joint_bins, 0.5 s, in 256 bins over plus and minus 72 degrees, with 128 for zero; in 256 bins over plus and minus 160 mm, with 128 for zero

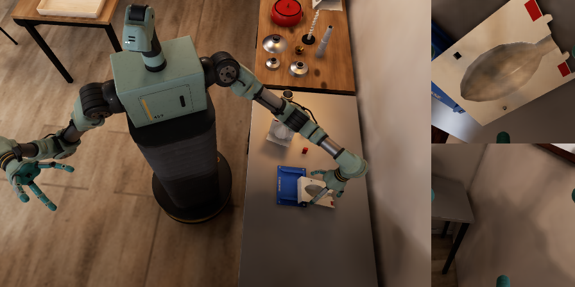R joints -10 39 74 128 -91 102 -143, 292 -401 492, 76 64 -7, 64 -77 -4, 142, tips 0 -82 147, 71 41 147, -71 41 147. L joints 28 44 2 56 91 -119 -102, 445 540 69, 2 -24 -97, 50 84 -20, 142, tips 0 82 147, 71 -41 146, -71 -41 147. Torso joints 487. Base. Camera 676 19 1290, -43 10 -90, 29 96 -3

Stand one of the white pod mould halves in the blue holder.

128 128 128 128 128 128 128 255 128 128 128 128 128 128 128 128 128 128 127 128 127 126 130 127 255 128 128 128 128 128 128 128 128 128 128 128 128 128
